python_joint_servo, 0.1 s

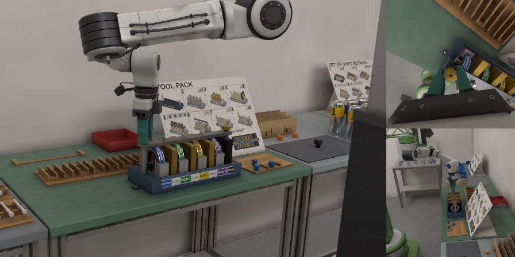R joints -73 83 111 113 -75 -74 95, 679 102 155, 0 0 -100, 66 -75 0, 30. Torso joints 586. Base. Camera -594 866 584, 78 -57 -26, -58 -81 5
arm.servo_j([-1.272, 1.447, 1.930, 1.976, -1.308, -1.295, 1.660])
arm.gripper.move(0.030)
torso.move(0.586)
base.move(0.000, 0.000, 0.000)

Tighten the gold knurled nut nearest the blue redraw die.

arm.servo_j([-1.275, 1.444, 1.929, 1.982, -1.297, -1.295, 2.126])
arm.gripper.move(0.020)
